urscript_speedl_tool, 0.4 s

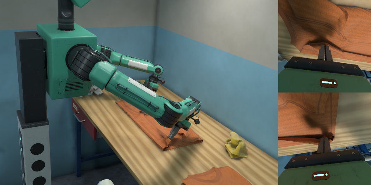R 225 844 1496, -49 83 -27, 47 -1 -88, 2. L 94 824 1960, -33 93 -17, 45 0 -89, 3. Base. Camera 1696, 2 37 93, 100 -6 0

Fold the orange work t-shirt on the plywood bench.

speedl(in_tool([0.037, 0.001, 0.000, 0.00, -0.02, 0.00]), a=5) # right
rq_move(255) # right
speedl(in_tool([0.046, -0.002, 0.014, 0.00, 0.02, 0.00]), a=5) # left
rq_move(241) # left
set_base([0.000, 0.000, 0.000])
